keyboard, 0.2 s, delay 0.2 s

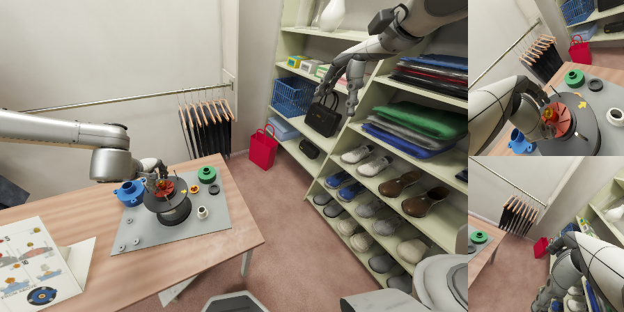R 260 172 400, 0 100 0, -13 0 99, 104, tips 9 -10 133, 25 112 135, 7 113 135, -11 113 131. L -281 480 369, 0 100 0, 1 0 -100, 49, tips 13 -19 134, 26 -83 135, 7 -85 135, -11 -43 70. Base. Camera 700, 0 68 73, 100 0 0

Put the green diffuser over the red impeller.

L> d3 r20 w3 x2
